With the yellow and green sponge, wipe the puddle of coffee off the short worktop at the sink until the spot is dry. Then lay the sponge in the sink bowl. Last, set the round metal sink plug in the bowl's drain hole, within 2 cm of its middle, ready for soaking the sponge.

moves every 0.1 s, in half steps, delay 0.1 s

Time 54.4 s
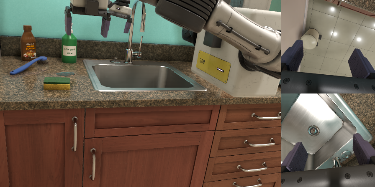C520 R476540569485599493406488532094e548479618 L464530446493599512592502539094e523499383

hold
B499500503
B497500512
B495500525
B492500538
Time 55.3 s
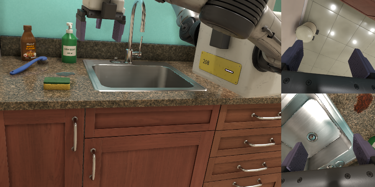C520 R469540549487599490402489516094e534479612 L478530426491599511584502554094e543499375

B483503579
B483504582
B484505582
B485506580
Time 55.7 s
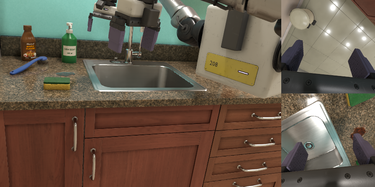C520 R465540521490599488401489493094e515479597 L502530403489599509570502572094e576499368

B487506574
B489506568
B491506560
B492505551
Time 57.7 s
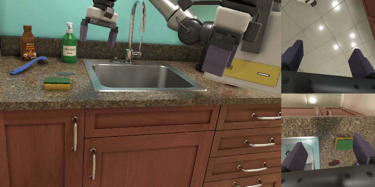C520 R466542480487598487416482449094e493478563 L543530378487599505544502590094e629499369

R454520509514458526500e498490488
R450524512518452527500e498490486
R447524514522446530500e498488486
R445524516525440532500e498488484
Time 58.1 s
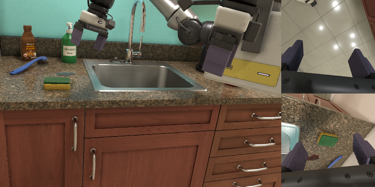C520 R456547482472596491440475424094e493477560 L543530378487599505544502590094e629499369

R443522516531434533500e499488482
R443520518536430532500e499488480
R442520519542426533500e497488479
R444518520548422532500e497486477
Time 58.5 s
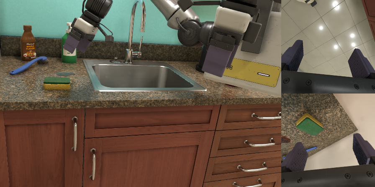C520 R445551485455589494488488402094e492475557 L543530378487599505544502590094e629499369

R447520518554418531500e496488475
R451520517558414529500e498488475
R455520517563414528500
R459518518567414526500
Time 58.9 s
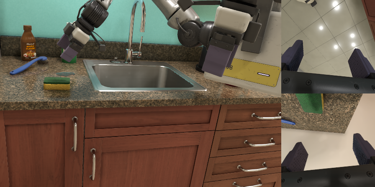C520 R434556489439579495544529415094e491472552 L543530378487599505544502590094e629499369

R465518517569412525500
R471520516571412523500e495492477
R478522515572414521500e493496479
R482524513572416519500e494494475
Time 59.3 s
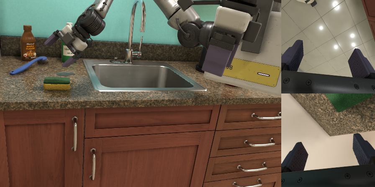C520 R427560493430571491571567478094e491469546 L543530378487599505544502590094e629499369

R486524514572418517500e496492473
R492526515573420515500e496494473
R495524517569424513500e496494475
R499524518565428512500e495494477
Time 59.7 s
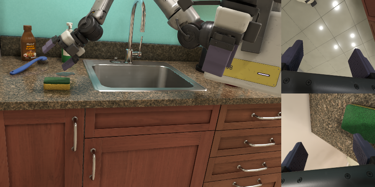C520 R424565496429569486553566553094e490468541 L543530378487599505544502590094e629499369

R501524518561432509500e497496477
R503524519558436507500e497498479
R503522519552442506500e497498479
R505520517546448505500e497498481
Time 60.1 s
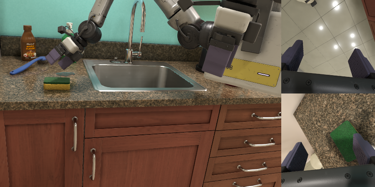C520 R425570500432572482514536592094e489467536 L543530378487599505544502590094e629499369

R505518517540454504500e496498483
R506514515534462503500e498498488
R506512513528468502500e498500490
R505510509522476501500e499500492
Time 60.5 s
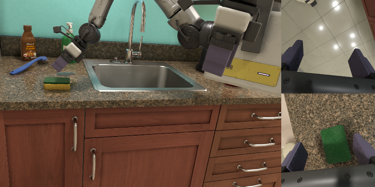C520 R426573503436575482483509598094e488467533 L543530378487599505544502590094e629499369

R503506509514484500500e499500494
R501504504508492499500e501500496
hold
R500500500500500500500
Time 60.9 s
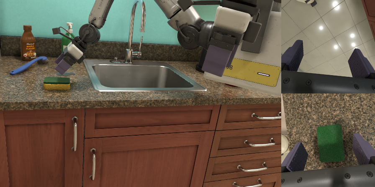C520 R426575504438576482472500596094e488467531 L543530378487599505544502590094e629499369

hold
R500500500
R498504498
R494512497
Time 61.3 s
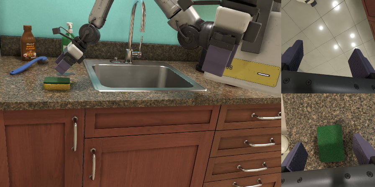C520 R426574504438576482473500596094e488467532 L543530378487599505544502590094e629499369

R486524498500500500497
R482540497
R483550495
R488550496
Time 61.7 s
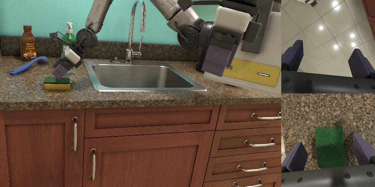C520 R424581503438576482473500596094e485471531 L543530378487599505544502590094e629499369

R492540499
R496532499
R498524500
R500514498500500500485
